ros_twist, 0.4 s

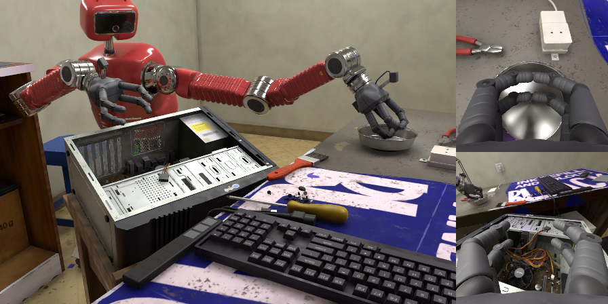R 584 411 867, 22 93 -31, 96 -27 -13, 70, tips 18 -43 146, 18 43 147, -18 43 147, -18 -43 147. L 316 1028 792, 17 68 -72, 97 -24 0, 0, tips 18 8 130, 18 -5 130, -18 -8 131, -18 9 131. Camera 1417 1043 1104, -86 -39 -33, -41 91 -2

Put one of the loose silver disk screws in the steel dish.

right_twist: {linear: {x: 0.000, y: 0.000, z: 0.000}, angular: {x: 0.00, y: 0.00, z: 0.00}}
right_gripper: {position: 0.071}
right_thumb: {thumb_x: 0.000, thumb_y: 0.000, thumb_z: 0.000}
right_index: {index_x: 0.000, index_y: 0.000, index_z: 0.000}
right_middle: {middle_x: 0.000, middle_y: 0.000, middle_z: 0.000}
right_ring: {ring_x: 0.000, ring_y: 0.000, ring_z: 0.000}
left_twist: {linear: {x: -0.002, y: 0.000, z: -0.036}, angular: {x: -0.02, y: 0.01, z: 0.00}}
left_gripper: {position: 0.000}
left_thumb: {thumb_x: 0.000, thumb_y: 0.000, thumb_z: 0.000}
left_index: {index_x: 0.000, index_y: 0.000, index_z: 0.000}
left_middle: {middle_x: 0.000, middle_y: 0.000, middle_z: 0.000}
left_ring: {ring_x: 0.000, ring_y: 0.000, ring_z: 0.000}
